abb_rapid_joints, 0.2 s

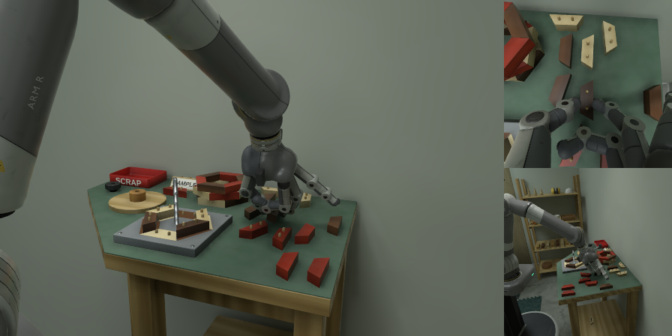R joints 24 14 24 109 -5 40 55, 651 15 35, 40 14 -90, 33 -94 0, 19, tips 0 -24 176, 30 126 155, 0 18 178, -30 -25 119. Torso joints 589. Camera -18 -446 336, 76 60 -25, 62 -78 1
MoveAbsJ [23.6,14.1,23.7,109.2,-4.8,39.7,55.0], vmax, fine, tool0;
g_MoveTo 18.5;
Set_thumb [0.0,-24.3,175.6];
Set_index [30.3,126.4,155.2];
Set_middle [0.0,17.5,177.6];
Set_ring [-30.3,-25.4,119.3];
Set_torso [588.5];

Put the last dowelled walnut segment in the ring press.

MoveAbsJ [25.4,12.3,25.3,107.2,-3.6,45.2,48.1], vmax, fine, tool0;
g_MoveTo 3.5;
Set_thumb [0.0,-13.8,171.8];
Set_index [30.3,126.6,155.8];
Set_middle [0.0,4.9,172.7];
Set_ring [-30.3,-25.2,119.3];
